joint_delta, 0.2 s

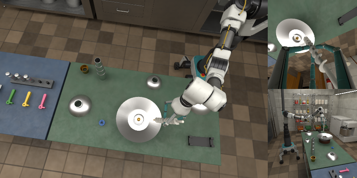R joints 76 21 20 59 -18 -113 -59, 655 -625 280, 21 -18 -96, 92 38 13, 25, tips 0 -18 197, 17 10 199, -15 11 199. Torso joints 313. Base. Camera 795 -833 1105, -35 5 -93, 2 100 5

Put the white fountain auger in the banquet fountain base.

R531563568450540530539499t500520493i458483480m542484479 B500500500
